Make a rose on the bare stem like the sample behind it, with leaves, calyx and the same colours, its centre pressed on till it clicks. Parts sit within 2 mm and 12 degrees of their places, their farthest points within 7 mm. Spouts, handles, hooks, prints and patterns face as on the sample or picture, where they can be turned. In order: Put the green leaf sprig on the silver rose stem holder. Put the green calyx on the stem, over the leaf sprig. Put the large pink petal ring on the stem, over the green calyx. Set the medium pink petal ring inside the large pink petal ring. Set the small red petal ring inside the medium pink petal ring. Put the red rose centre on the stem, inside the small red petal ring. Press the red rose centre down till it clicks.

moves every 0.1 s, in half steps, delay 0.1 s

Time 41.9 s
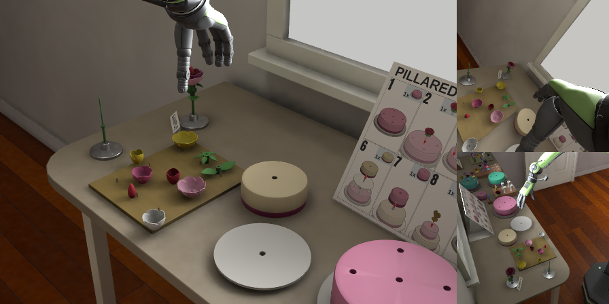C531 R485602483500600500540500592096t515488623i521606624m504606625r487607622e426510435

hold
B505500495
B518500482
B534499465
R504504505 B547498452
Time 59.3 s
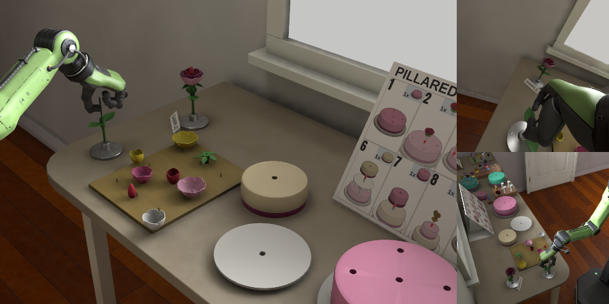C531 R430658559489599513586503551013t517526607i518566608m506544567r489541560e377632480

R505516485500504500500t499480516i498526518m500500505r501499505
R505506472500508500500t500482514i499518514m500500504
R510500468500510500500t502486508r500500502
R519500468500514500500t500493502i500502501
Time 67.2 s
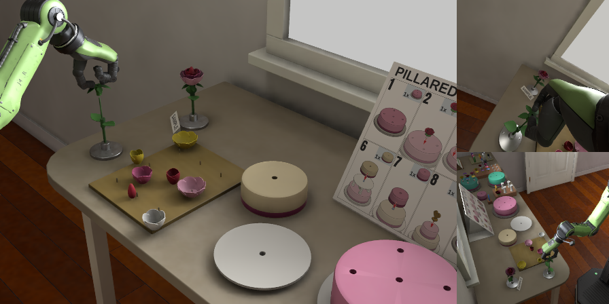C531 R428642552494599508583500556004t518532607i519559608m506543568r490541560e379632479

R500514500
R500520500
R500530500500498500500
R500540500
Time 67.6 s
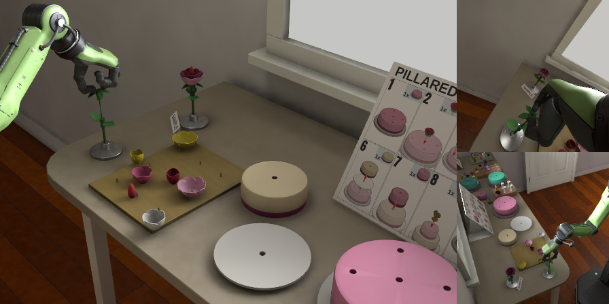C531 R428645552494599508583500556004t518532607i518559608m506543568r490541560e378632478

R500544500
R500542500500498500500
R499530502
R499516502
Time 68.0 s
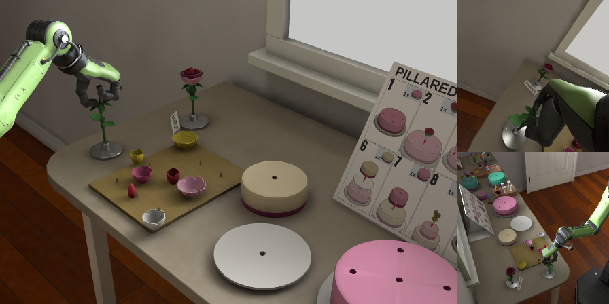C531 R428654552494599508582501557004t518532607i519559608m506543568r490541560e375633475

R500506500
hold
hold
R500500500
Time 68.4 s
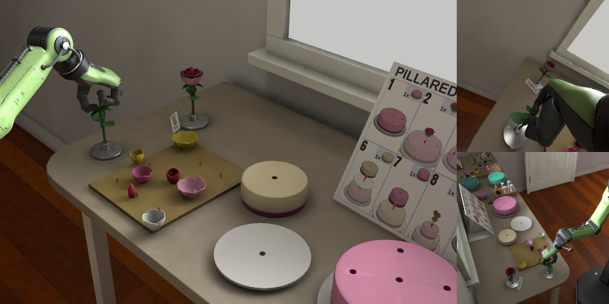C531 R428656552494599508582501557004t517532607i519559608m506543568r490541560e375633475

Ri500497499
Rt500501500i500499500
R500498500t500499500i500501500
R500496500t500497501i500502500
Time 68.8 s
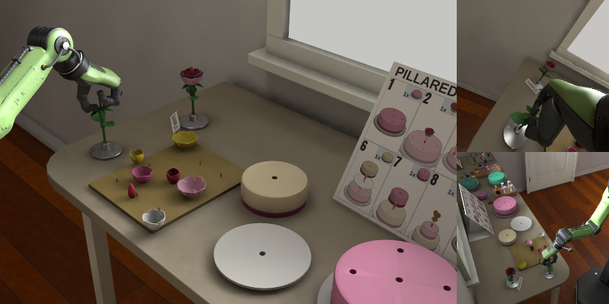C531 R428656552494599508582501557004t517532607i518559609m506543568r490541560e375633475

R500492500t500496500i500504500
R500476500t500495499i499508499m500500503r500500502
R503458499501504498500t500497499i499506499m500500505r500499504
R520454483501512498500m500500505r500499505
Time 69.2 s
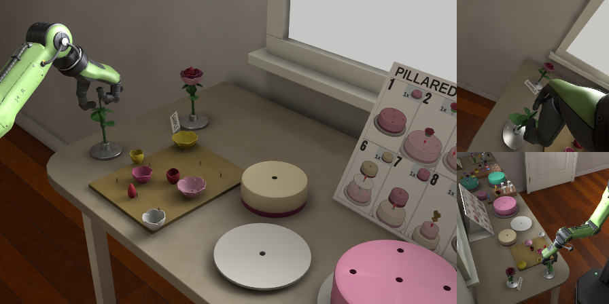C531 R428651552494599508582500557012t518527606i518566608m506543570r490541562e376633476

R539464464498522499500
R560490444496530499500m500500502
R574514433497536497500r500500501
R581530425497538497500
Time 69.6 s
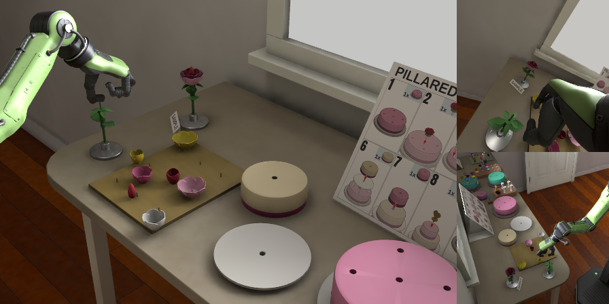C531 R439648542497600508592500539013t518527606i517567608m506543574r490540565e386630469

R581534425495538496500
R583534426494538498500
R583536426494538498500
R583536426494538498500
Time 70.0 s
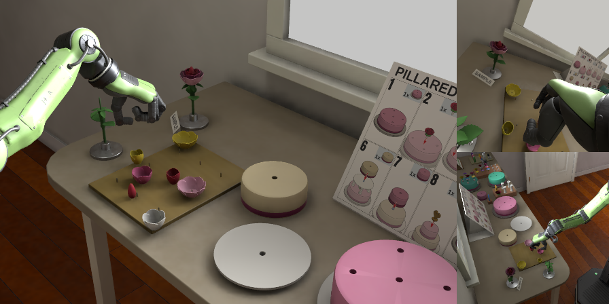C531 R456655527500600505599500513013t518527606i517567608m506543574r490540566e395625458

R581536425494536498500
R581536425495536496500
R578536426494534498500
R566528439496528499500
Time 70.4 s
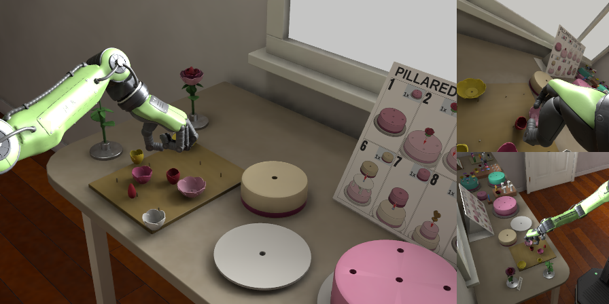C531 R472664512501600501599499487013t518527606i517567608m506543574r490540566e403620454

R548520456496520499500
R525510474
hold
hold
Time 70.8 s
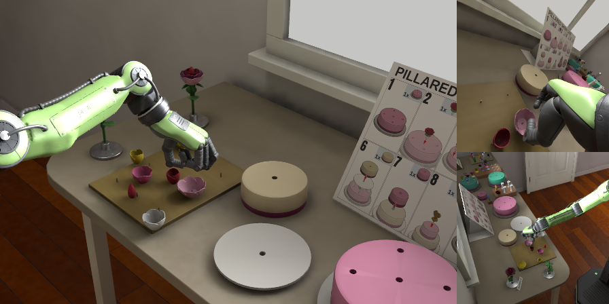C531 R479667506502600500598498479013t518527606i517567608m506543574r490540566e405618454

hold
R500498500
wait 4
Rt500500501i500501502m500500501
Rt500494509i500509511m499501512
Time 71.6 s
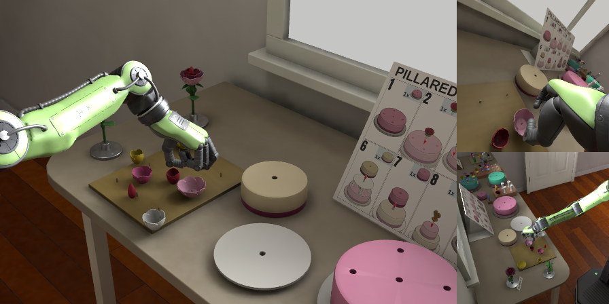C531 R479666506502600499598498479013t518527607i517567608m506543574r490540566e405618454

Rt500481517i500524517m498510532
Rt499470516i504533514m499538547
Rt499470508i505526506m500560538
Rt499479500i506512500m502546520
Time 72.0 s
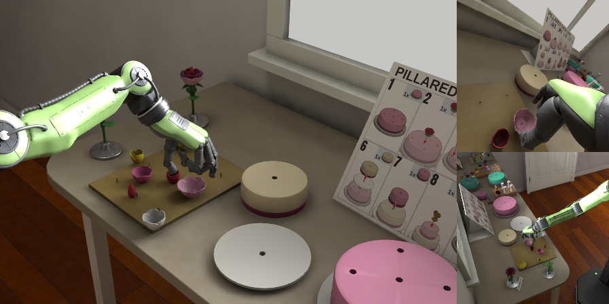C531 R479666506502600499598498479061t517504624i519597626m504563616r490540566e405618454

Rt498489498i504505498m502527502
Rm501511499
Ri501503499
hold
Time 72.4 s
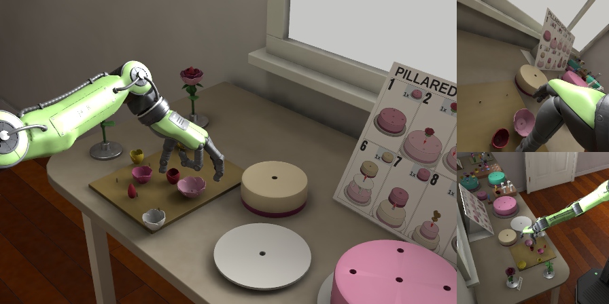C531 R479666506502600499598498479096t515488623i524605624m506604625r490540566e405618454

Rm500502500
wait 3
R502504501500498500500t500514501i500488501m500491500
R502512501500496500500t500516501i500484501m500487500
R500516500500496500500t500509501m500488500
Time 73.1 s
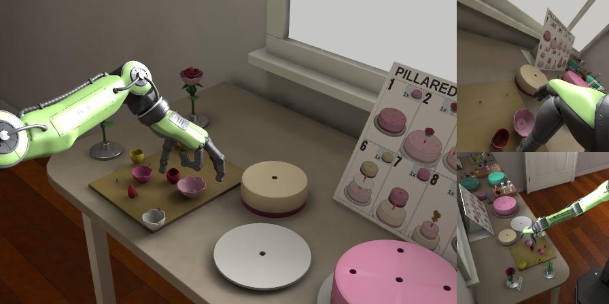C531 R479667506502600499598498480091t515495624i524599625m507602625r490540566e405619454

R498518499500496500500t500506500i500495500m500495500
R500522500500494500500i500498500m500495500
R500526500501492498500t500507500i500498500m500498500
R500522500501492498500t500501500i500499500m500497500
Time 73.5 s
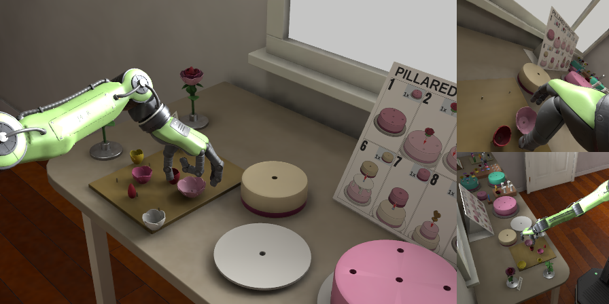C531 R479671506502600500599498484072t515504624i524590625m506592625r490540566e404619454

R498516499500494500500m500498500
hold
hold
hold
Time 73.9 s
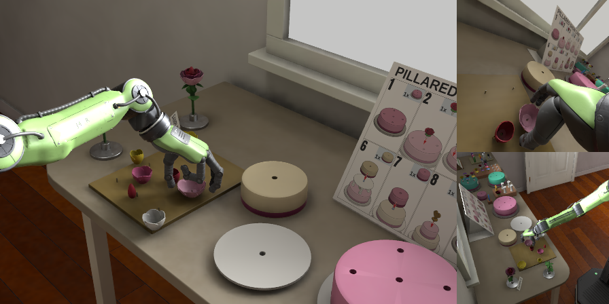C531 R479674506502600500599498487070t515504624i524589625m506590625r490540566e403620454

R501500498t500506500i500494500m500492500
R501502498m500489500
Rt500506500m500495500
Rt500505500i500495500m500496500
Rt500505500i500495500m500498500
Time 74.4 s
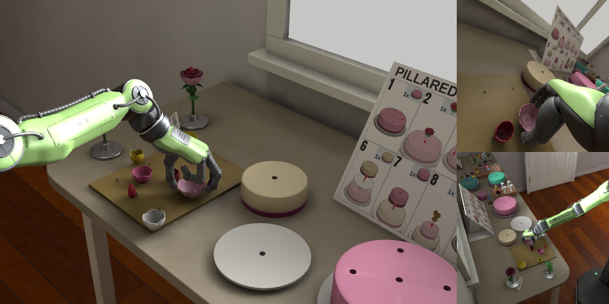C531 R479674506502600500599498487057t515510624i524583625m506581625r490540566e403620454

R500500500t500502500i500498500m500498500
Rt500507500i500497500m500496500r500501498
Rt500501500i500499500m500499500r500501500
R499494502t500505500i500497500m500498500r500500499
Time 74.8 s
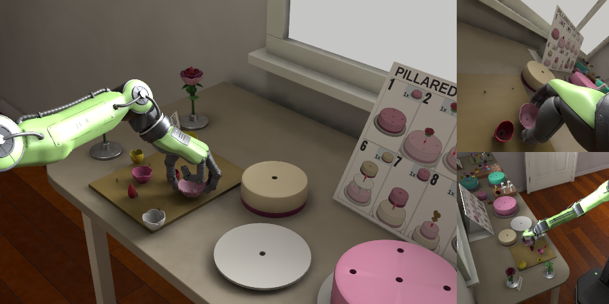C531 R479674506502600500599498487050t515514624i524579625m506579625r490541565e403620454

R499486502t500506500i500497500m500497500r500500497
R500476500500506500500r500500497
R497466503500510500500r500500497
R482446517t500503500r500501497
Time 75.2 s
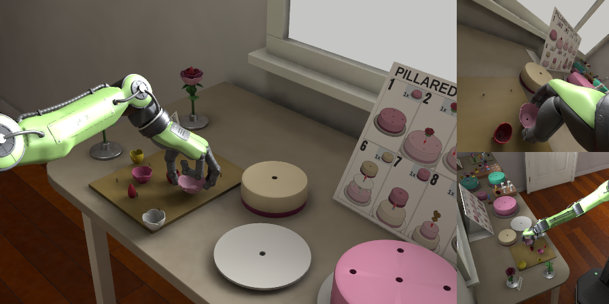C531 R479670506502600500599498483048t515515625i524578625m506579626r490541562e404619453

R464428533500500500500t500502500m500498499r500501498
R449424547500488500500i500498500r500501500
R441434554500478500500t501502500i500499500r500499502
R435446559500470500500t501502500m500499500
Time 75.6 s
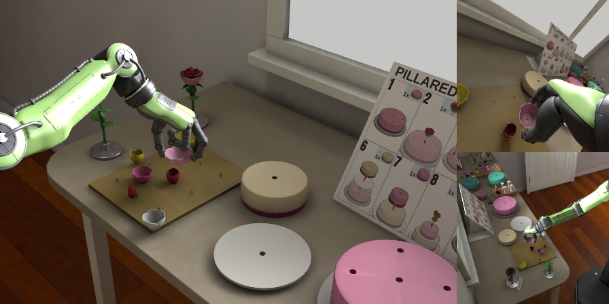C531 R470655514503600500600497490049t515514625i524578625m506578625r490541561e403620455

R432454560499466502500r500499502
R434460561499464502500t500501500r500500502
R437464560500464500500m500499500
R437468558500464500500
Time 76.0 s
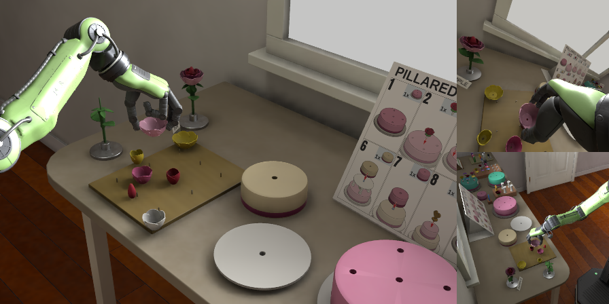C531 R458647525502600500599498512050t515514625i524578625m506578625r490541563e400623458

R438472556500464500500r500500501
R438476556500466500500
R438480556499466502500
R440482556500464500500
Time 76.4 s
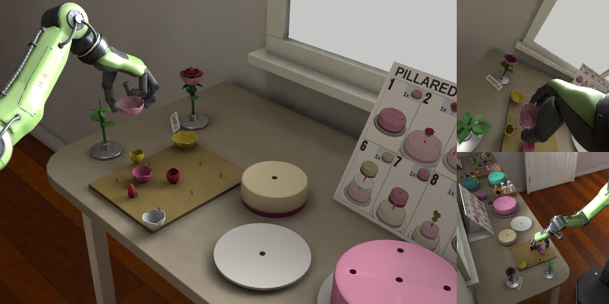C531 R444641537502600501592498540050t515513625i524578625m506578625r490541564e392628468

R440486556500464500500
R441490554500466500500
R442494551500468500500r500500501
R452500544500472500500
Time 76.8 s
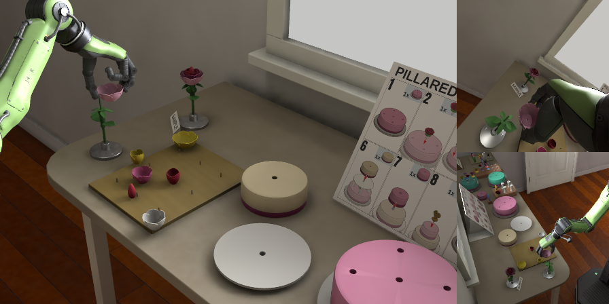C531 R432639548502600501579498561050t515513625i524578625m506578625r490541565e383631478

R464502533500480500500
R480502517
R492502506502498501500
hold
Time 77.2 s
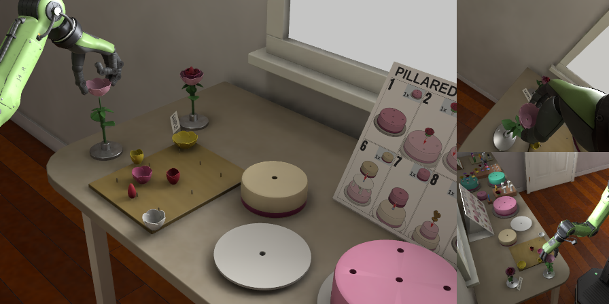C531 R427639552502600502573498568050t515513625i524578625m506578625r490541565e379631481

hold
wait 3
R501502498
hold
hold
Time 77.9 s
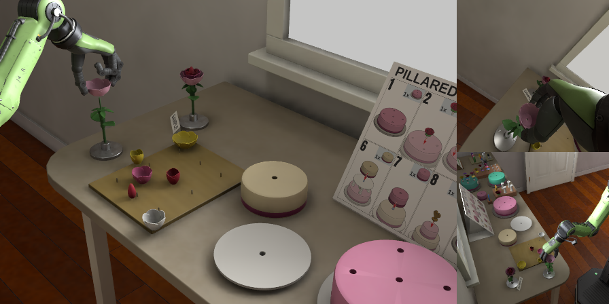C531 R427639552502600502573497568050t515513625i524578625m506578625r490541565e379632481

hold
R499504502
R499508502
R498512499
R498512499
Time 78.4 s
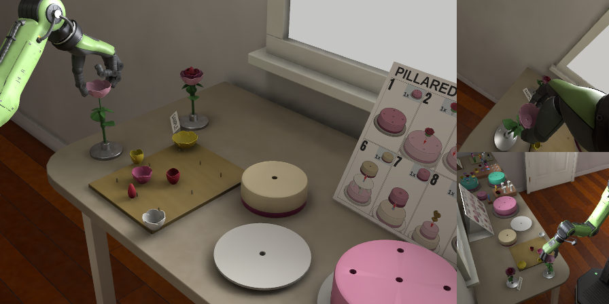C531 R427641552502600502573498568050t515513625i524578625m506578625r490541565e378632480

R500514500500498500500
R500518500
R500524500
R500528500
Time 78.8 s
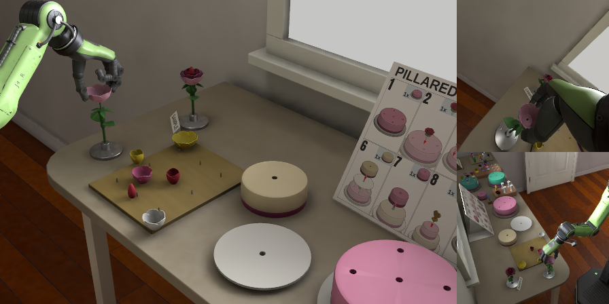C531 R427644552502600502573498569050t515513625i524578625m506578625r490541565e377632479

R500524500
R500514500
R499506502
hold
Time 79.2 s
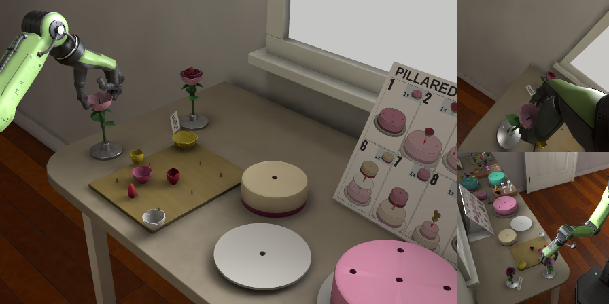C531 R427648552501600502573498569050t515513625i524578625m506578625r490541565e376633477

hold
hold
R500498500t500501500i499500500
R500496500t501500500i500499500m500499500
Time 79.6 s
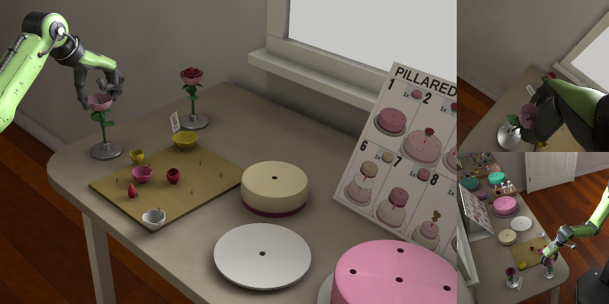C531 R427648552501600502572498569050t515513625i524578626m506578625r490541565e376633477

Rt500498500i500502500m500502500
R501494498t500497500i500503500m500503500
R504488495498502499500t500496500i500505500m500505500
R511484487500508500500t500493500i500509500m500508500
